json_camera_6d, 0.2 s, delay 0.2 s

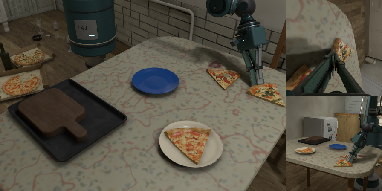R 479 -65 1117, 21 97 7, 31 0 -95, 0. Camera 652, 0 -80 -60
{"arm": {"position": [0.479, -0.065, 1.117], "rotation": [0.926, -0.226, 0.302, 0.312, 0.005, -0.950], "gripper": 0.000}}

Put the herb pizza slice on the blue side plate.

{"arm": {"position": [0.484, -0.118, 1.062], "rotation": [0.926, -0.225, 0.302, 0.296, -0.062, -0.953], "gripper": 0.000}}
